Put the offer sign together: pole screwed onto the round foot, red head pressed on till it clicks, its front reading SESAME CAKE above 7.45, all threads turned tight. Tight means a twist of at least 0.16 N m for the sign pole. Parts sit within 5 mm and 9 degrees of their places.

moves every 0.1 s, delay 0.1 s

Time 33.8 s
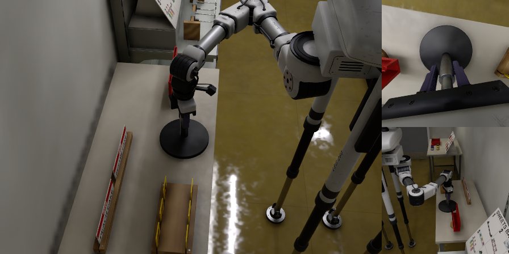C550 R502747466499600500536500407035e560686535

R499500500500444501500
R500499499500444501500
R501500499500445500500
R500500499500445500500
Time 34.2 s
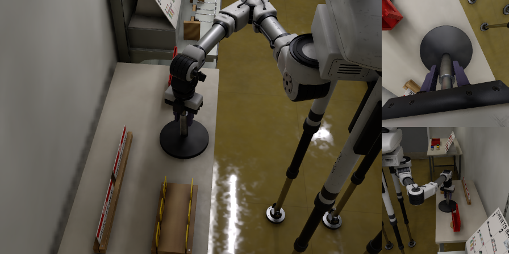C550 R502747466499600500593501463035e560684535

R499500500500444501500
R500500500500444501500e501501501
R501500500500444500500
R501501500500444500500
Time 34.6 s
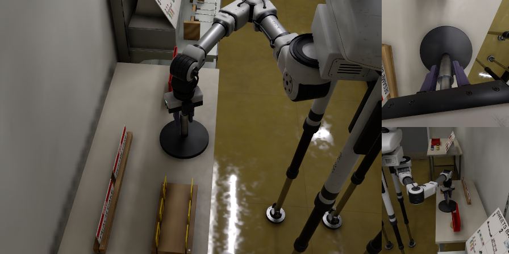C550 R502747466499600500591501542035e560683535

R500501500500444500500
R501500500500444501500
R501499500500444501500e501501500
R501500500500444500500
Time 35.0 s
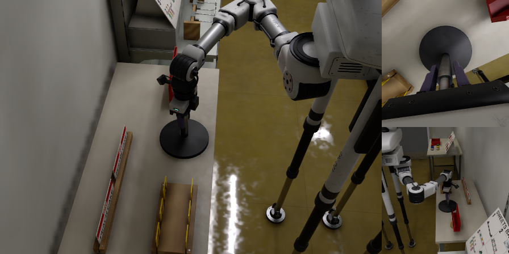C550 R502747466499600500531501595035e560682535

R500500500500444500500
R500500500500444501500
R500500500500457501500
R500500500500479500500
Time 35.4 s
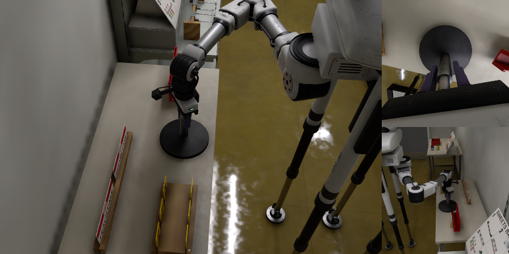C550 R502747466500600499452500588035e560682535

R500500500500494500500
hold
hold
R500500500500500500482
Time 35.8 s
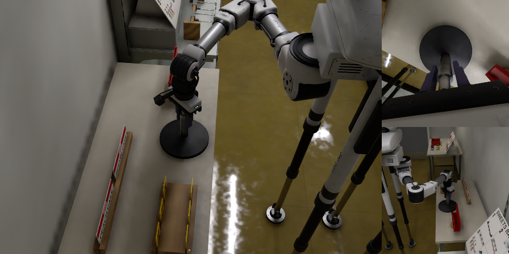C550 R502747466500600499436500577035e560681535

hold
hold
hold
hold
hold
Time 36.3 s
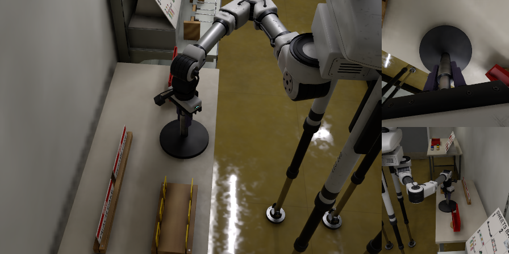C550 R502747466499600500436500576026e560681535

R500500500500513500500
R500500500500534499500
R499500500500550499500e500503501
R499500500500555499500
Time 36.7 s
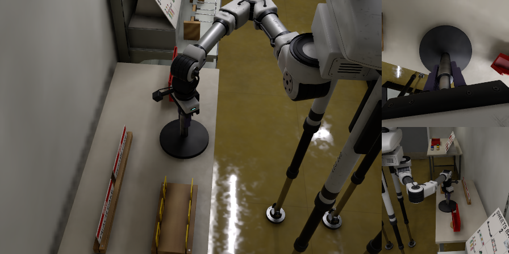C550 R502747466499600500463500593026e560681535

R499500501499556499500
R498500501499556499500
R498500501499556498500e499506500
R498500501499556498500
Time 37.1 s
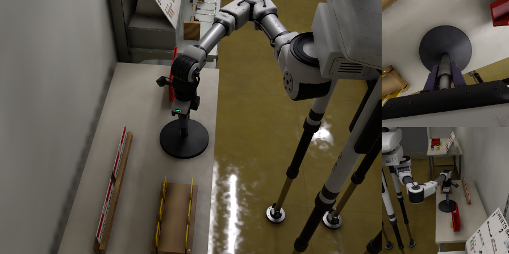C550 R502747465499600501542500591026e559682535

R498500502499556499500
R498500502499557499500
R498500503499557499500
R498500503499556499500e502505501
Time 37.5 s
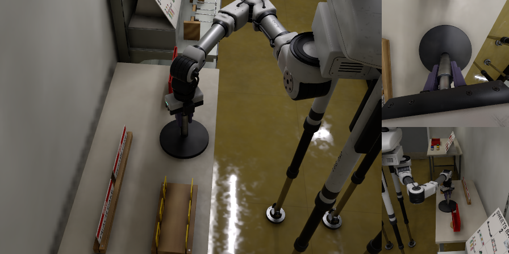C550 R502747465499600500595500531026e559683535

R499500503499556499500
R499500503499556500500e503507500
R499500504499556499500
R500500504499556499500
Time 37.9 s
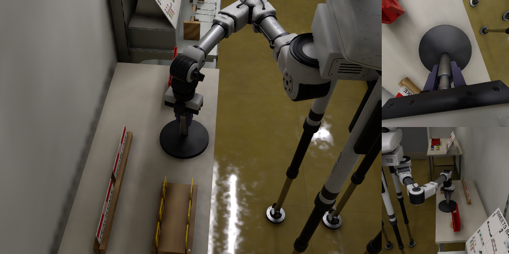C550 R502747465499600500588501452026e559685535

R500500504499557499500e503505500
R500500503499557499500e505507502
R501500503499556499500
R501500503499556499500
